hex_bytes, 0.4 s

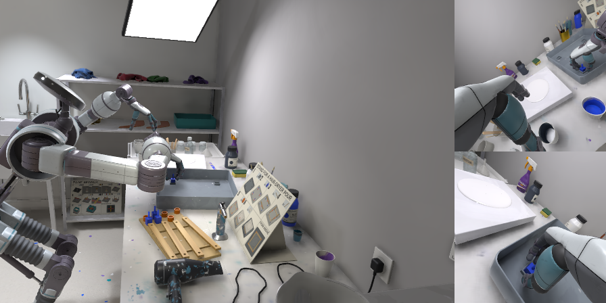R -262 717 1913, 1 100 -1, 86 0 51, 34, tips 22 31 153, 30 85 154, 6 86 154. L -498 514 2200, 0 100 1, -99 0 -12, 119, tips 21 14 152, 30 -130 154, 6 -130 154. Base. Camera 1560, 2 27 96, 100 -8 0

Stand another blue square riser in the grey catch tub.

7037195267FE8027A8B7780080080080080E800800800800800800800800800800000800800800800800800800800800800800800
